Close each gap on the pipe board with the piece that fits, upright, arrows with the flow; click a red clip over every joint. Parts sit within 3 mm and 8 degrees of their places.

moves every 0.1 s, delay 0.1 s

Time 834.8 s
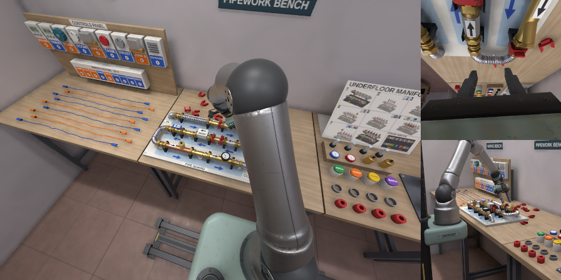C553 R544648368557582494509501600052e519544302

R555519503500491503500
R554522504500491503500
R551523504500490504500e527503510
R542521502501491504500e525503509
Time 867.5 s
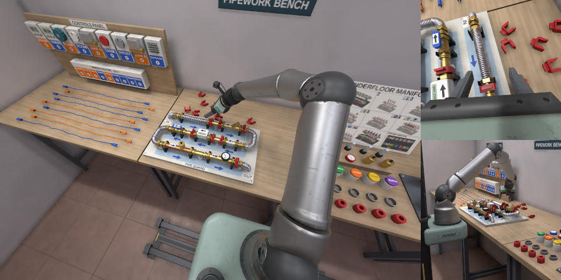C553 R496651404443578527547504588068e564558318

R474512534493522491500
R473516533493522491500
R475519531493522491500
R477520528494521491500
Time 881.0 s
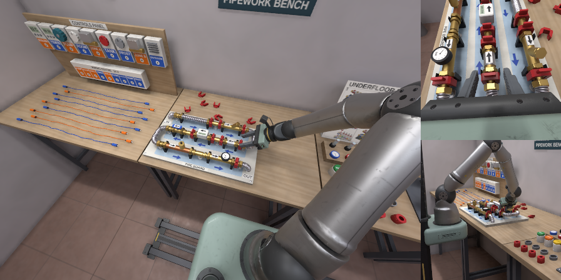C553 R538657360427565521528499596049e588547294

R507475533506489482500
R508483544508485476500
R510490551509484473500
R512497558509484472500
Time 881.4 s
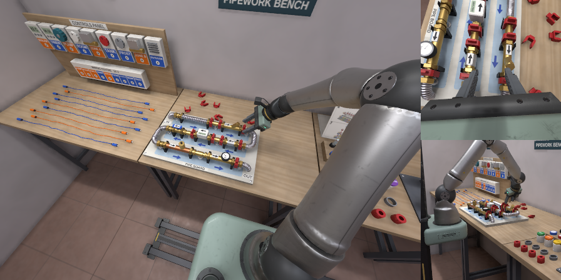C553 R541647376446582517507485599052e573540295

R513502561509484472500
R513507563509484472500
R513510563509485473500
R513513563509485474500
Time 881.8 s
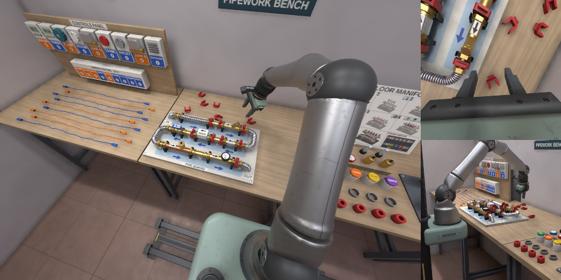C553 R547648403479596519474475593052e559547309

R514516563509485474500
R514518563509485473500
R514520562509484472500
R513522558510483472500
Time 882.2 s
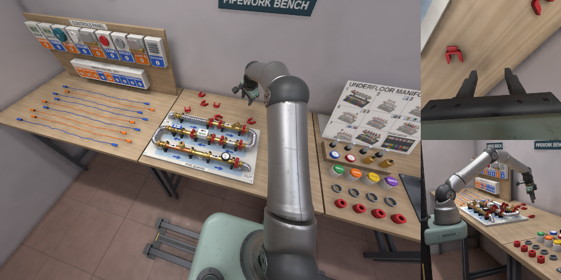C553 R552654431512594531444481581052e546565325

R512521552510483472500
R508517540508486476500
R505514526506490482500
R503509512504494490500
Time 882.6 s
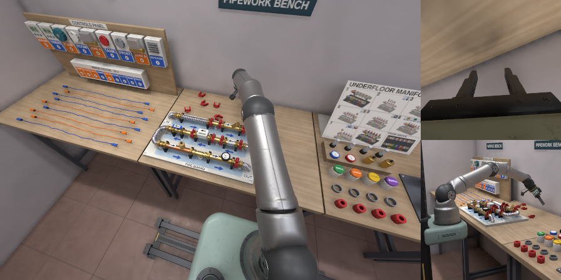C553 R556661451536580548423497564052e536588335

hold
hold
hold
hold
hold
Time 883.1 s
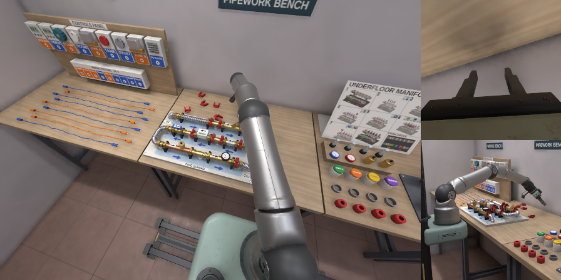C553 R557662453539577551421500561052e534591336

R501501500
R502501500
hold
hold
hold
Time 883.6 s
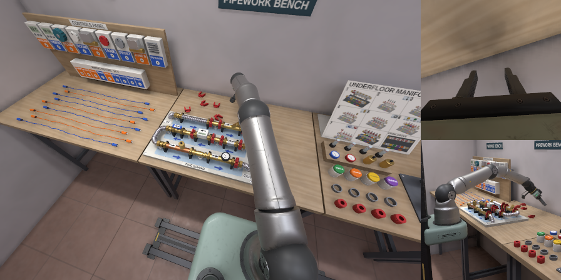C553 R557663453539577551421500561052e534592336

B500503500
B500511500
R499501500 B500522500
B500534500
B501544500
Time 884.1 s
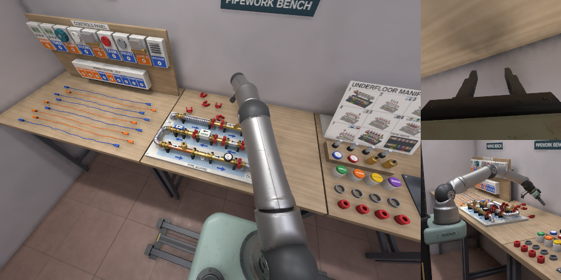C553 R557663453539577551421499561052e534592336

B501552500
B500558500
B500562500
B500563500
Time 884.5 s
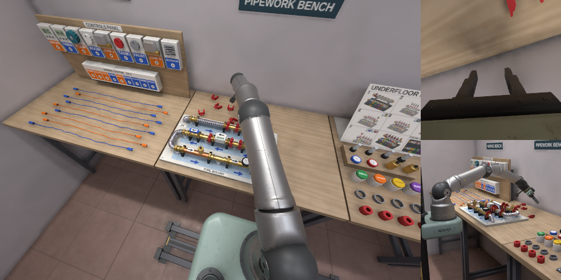C553 R557663453539577551421500561052e534592336

B500563500
B501560500
B501554500
B500547500
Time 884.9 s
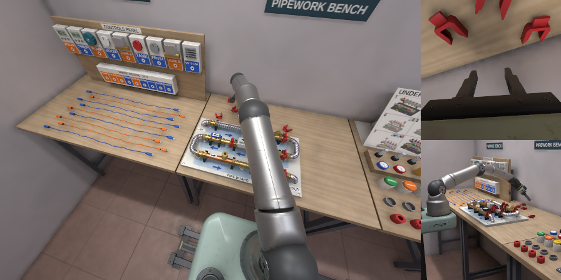C553 R557663453539577551421500561052e534592336

B500538501
B500528500
B500517500
hold
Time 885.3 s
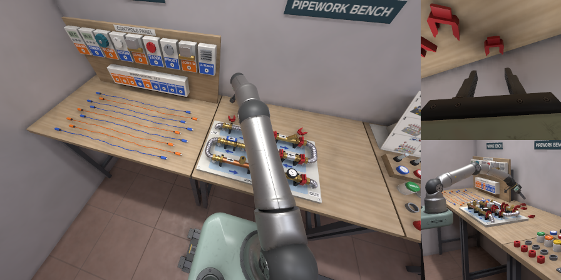C553 R557663452539577551421500561052e534592336

hold
hold
hold
hold
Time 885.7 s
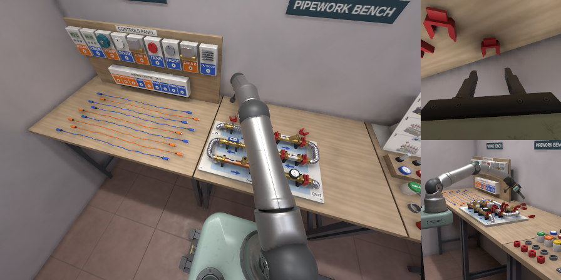C553 R557663453539577551421500561052e534592336

hold
R499513500
R498525500
R498529500
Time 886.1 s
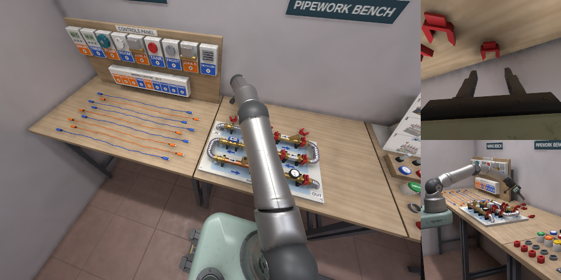C553 R557667452539577551421500561052e534593336

R499524500
R499519500
R499513501
R500507500
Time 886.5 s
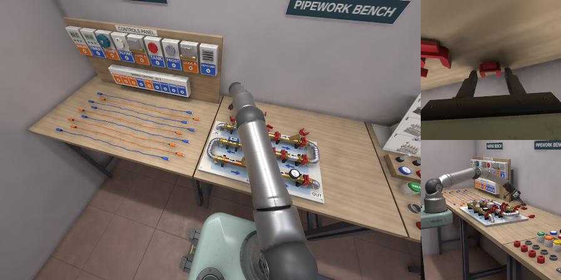C553 R556677452539577551421500561052e533600338

hold
hold
R500499500500500500460
R500500500500500500460
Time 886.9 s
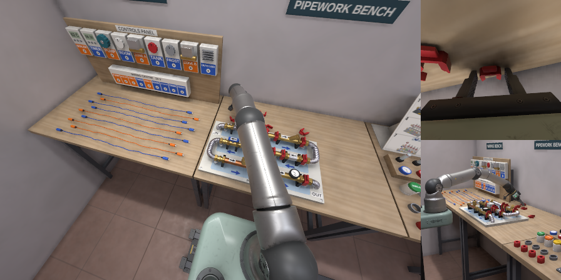C553 R556678453539577551421500561052e533601338

R500500500500500500460
R500500500500500500490
R500500500500500500490
R500500500500500500490
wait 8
R500499500
hold
hold
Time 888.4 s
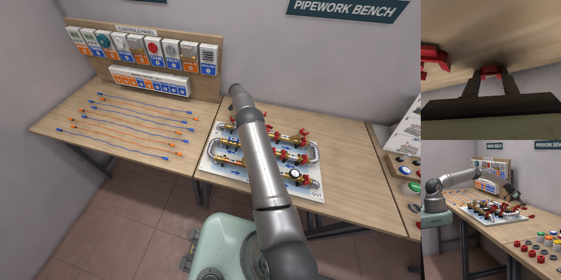C553 R556677453539577551421500561039e533601338

hold
R500491500
R500482500
R498474496497498499500
R496470491493494497500
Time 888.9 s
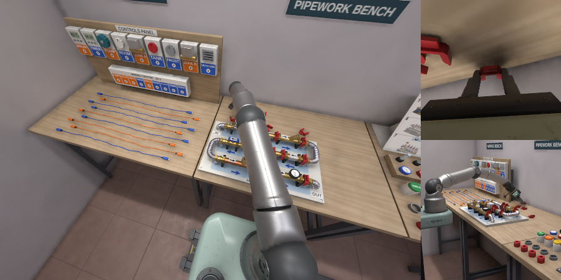C553 R556673453539577551421500561039e533598337

R492468483485488495500
R488471477478482493500
R487476473475479492500
R486481470474478492500
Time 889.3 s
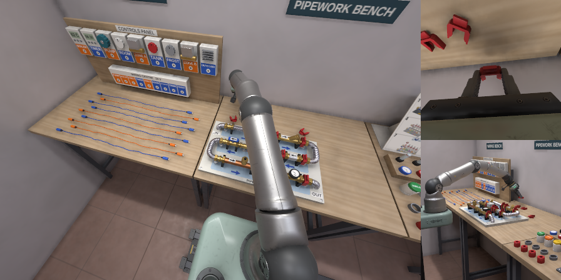C553 R553660446537584541412517544039e534586335

R485485468474478492500
R484486466474478492500
R482488464475479492500
R482491462475479492500
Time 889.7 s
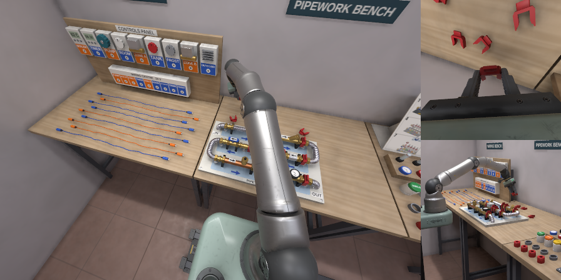C553 R546652432537591519407538501039e534580332

R481494461474478492500
R481495462474478492500
R482498462474479491500
R482501463474479491500
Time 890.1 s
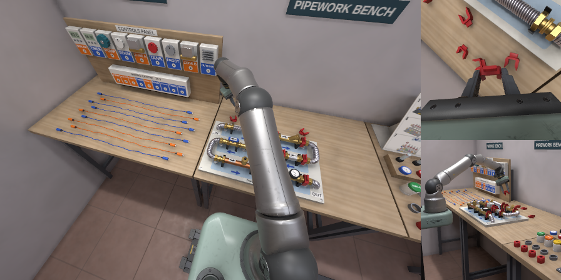C553 R538649415545589498419540457039e529576330

R483502465474478491500
R484504467474478492500
R485507470475479492500
R487509474476480492500
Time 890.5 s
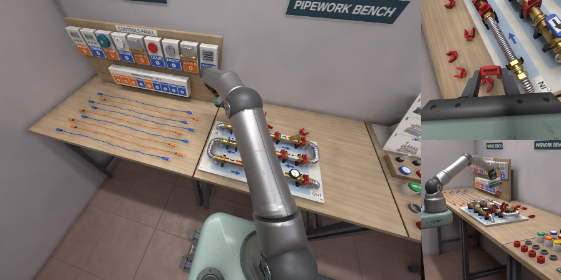C553 R531649399560578483445524420039e521575328

R490508480480483493500
R494506487485487495500
R497504494492493498500
hold
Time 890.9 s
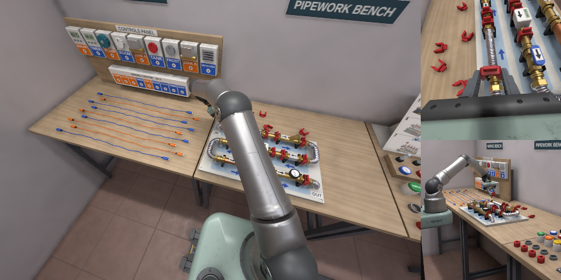C553 R527653390573565478470501404039e515577327

hold
hold
R501513500
R501524500500500499500
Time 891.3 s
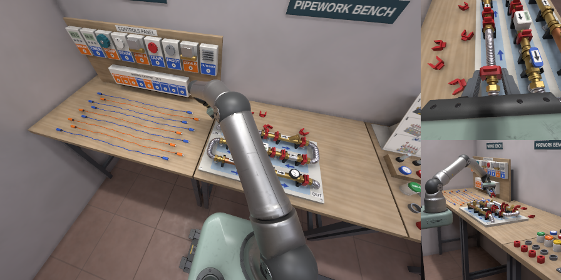C553 R526654390573565478472500404039e515577327

R500524500
R499519500
R500514500
R500512500
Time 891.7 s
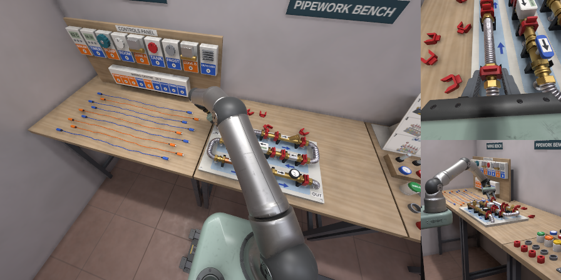C553 R526664390574564478472500404039e514583329

R500511500
R500513500
R500513500
R500512501
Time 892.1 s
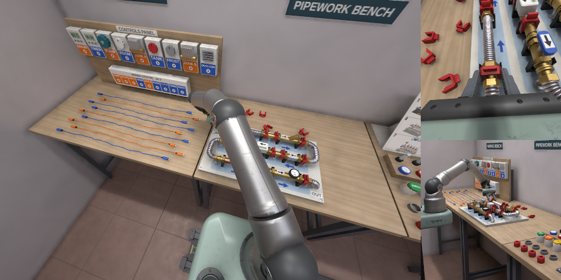C553 R526665390575563478472500404039e513586330

R500506501
R500501501
R501500501
hold
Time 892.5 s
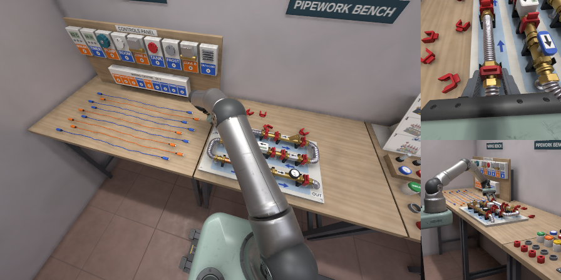C553 R526665390574564478472499404039e513585329

hold
R500500501501500501510
R500500501500500501509
R500500501500500500500
R500500500
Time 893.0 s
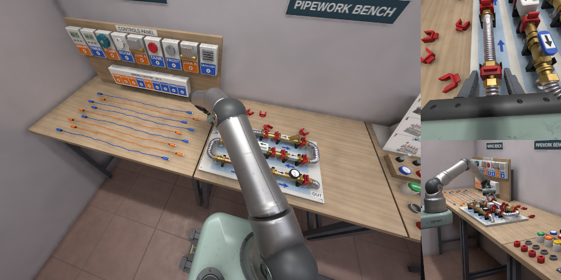C553 R526665390574564478472499404048e514584329

hold
hold
hold
R500492500
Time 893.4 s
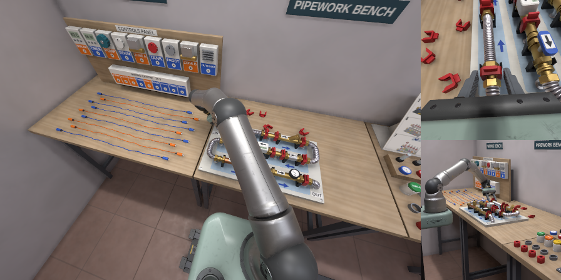C553 R526665390574564478472500404048e514584329

R500483500
R502474502500499500500
R506469506500496500504
R517474520500485499500e510479493
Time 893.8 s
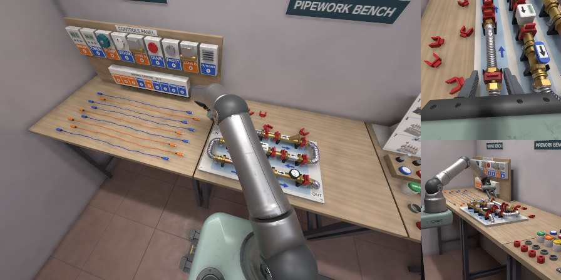C553 R527656391574564479473500404048e514580328

R529484534500474498500e514480495
R537498544501470497500
R540509548501470497500
R540519549501470498500
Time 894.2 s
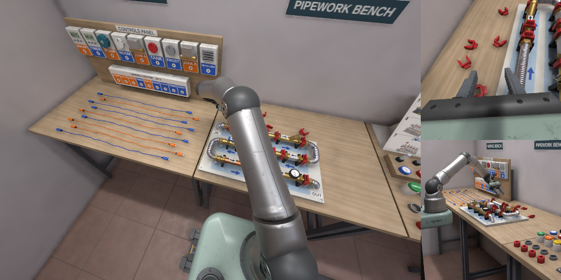C553 R540652406578562509511501401052e520572326

R538523546501470498500
R530521535501474498500
R520517524500479499500
R510510512500488499500
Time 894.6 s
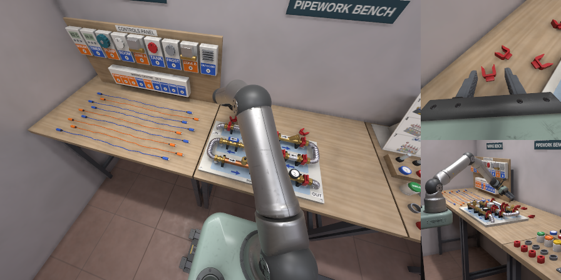C553 R555660424570559540549500413052e527573328

R503504504501496500500
hold
R500499500500500500500
hold
hold
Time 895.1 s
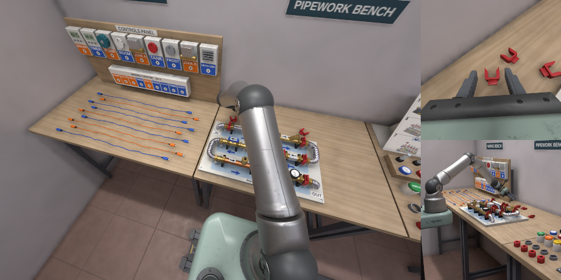C553 R556662426567559545555500417052e529573328

R505513502
R509526505
R510530507
R508525506
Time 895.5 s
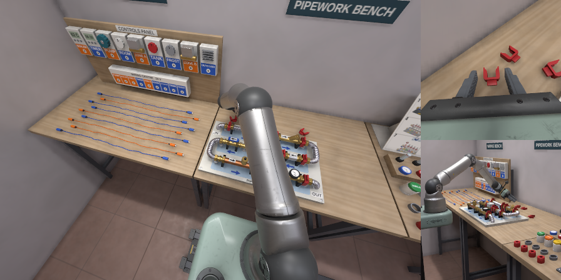C553 R559667427567559545555500417052e529577330

R506520504
R504514503
R502507501
hold
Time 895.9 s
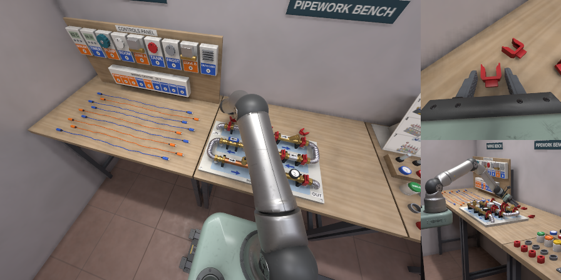C553 R561677429567559545555500417052e530585333

hold
R500500500500500500460
R500500500500500500460
R500500500500500500461
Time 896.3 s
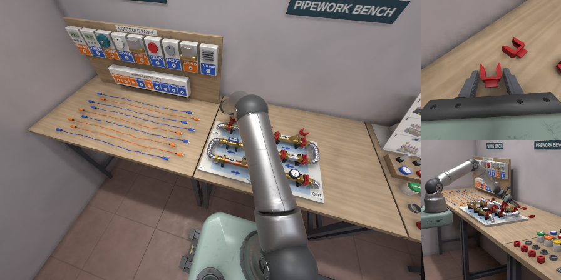C553 R562677429567559545555500417039e530585333

hold
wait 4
R500491500
R499481499
R498474495500501503500
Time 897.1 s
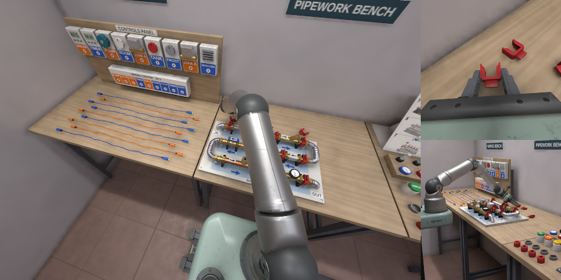C553 R562674429567559545555500417039e530584333

R497470490499503507500
R494467479497507516500
R491467468496511525500
R488471459495512530500
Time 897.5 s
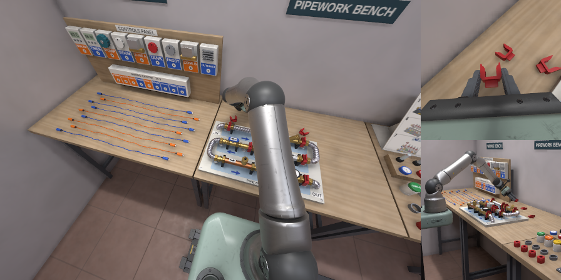C553 R559661422559571538548507413039e535570328

R485477454495513531500e543457469
R483482450495513531500e542463466
R482486446494513532500
R481490444494513532500
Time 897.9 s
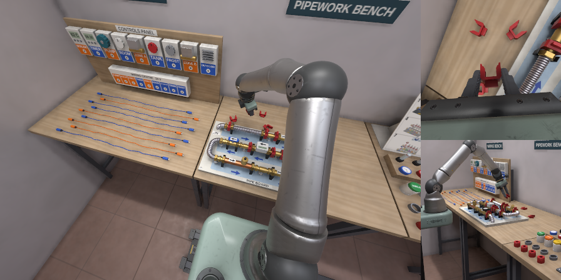C553 R553651401526593524524518405039e552550314

R482493444494513532500
R482498445495513532500
R483502447495513532500
R484506451494513532500
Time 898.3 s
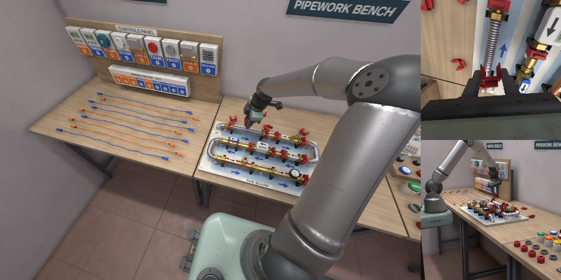C553 R545649377484597516496516401039e568540297

R486508458494513531500
R490509469496511526500
R493508480497508520500
R496505490498504512500
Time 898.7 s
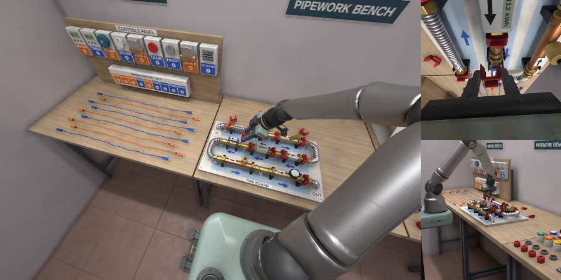C553 R539652361449584516474503403039e589543286

hold
hold
hold
R500513499
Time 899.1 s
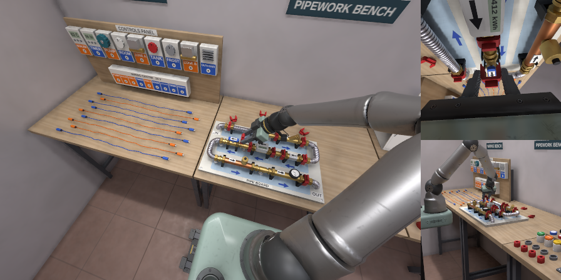C553 R539653359443581516472500404039e596546285

R500525499
R500524501
R500518500
R500514500
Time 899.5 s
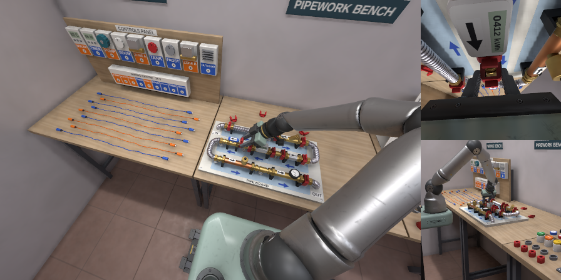C553 R539661359443581516473500404039e599551289

R501512500
R501511500
R500513500
R500514501
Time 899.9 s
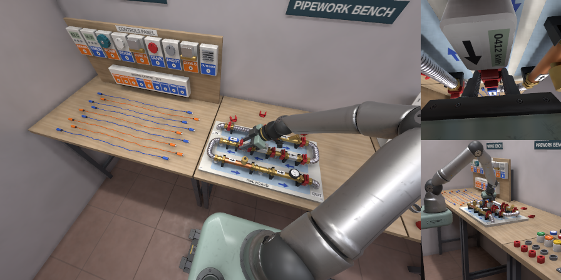C553 R539665359442580517473500404039e601555291

R500512501
R501507501
R500502501
R500501501
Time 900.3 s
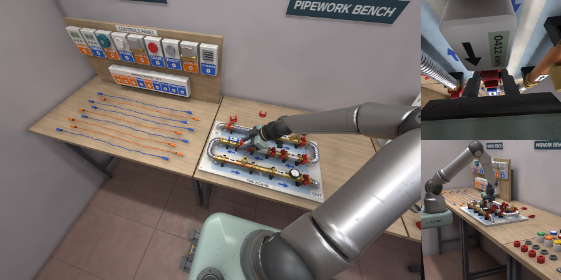C553 R539665359442580516473500404039e601555291

hold
hold
R500500500500500500500
hold
hold
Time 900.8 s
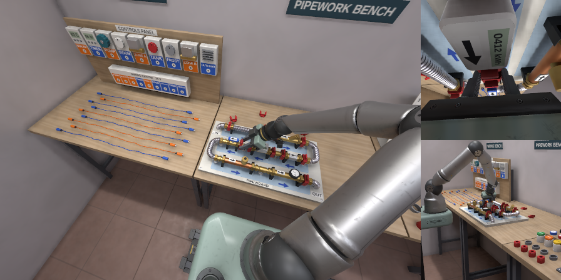C553 R539665359443580516473500404039e601554291

hold
R500500500500500500510
R500500500500500500509
hold
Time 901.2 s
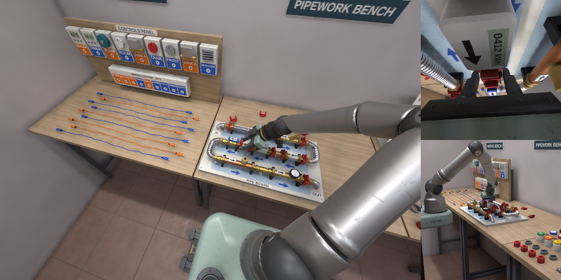C553 R539665359443580516473500404049e601554291

hold
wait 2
R501493500500501499500
R501484501
R502475501500500499500
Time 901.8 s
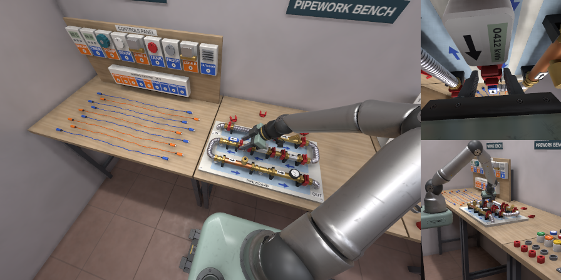C553 R539662359444581517472500404048e600553290

R506470502500499498504
R517467505501496492500
R532469510501492485500
R545475514501489478500
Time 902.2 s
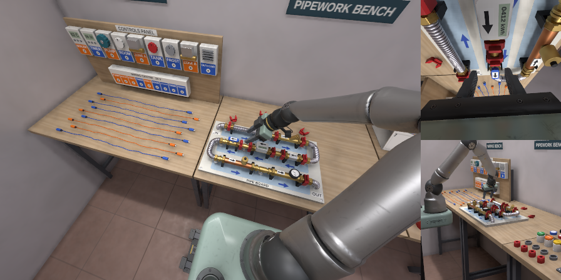C553 R545649361451586515476504403052e593544284

R556481518502488473500
R561489520503488473500
R563496520502488475500
R564501520502489476500
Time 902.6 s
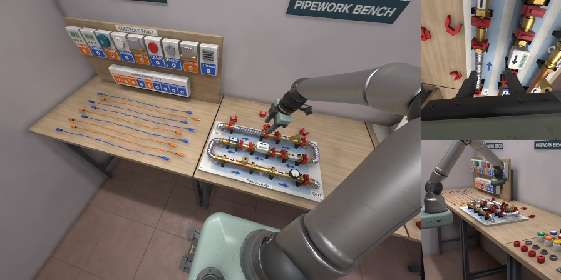C553 R570642368484598512497512401052e582537283

R564506520502489476500
R563511520502489476500
R562516520502489476500
R560520519503489476500
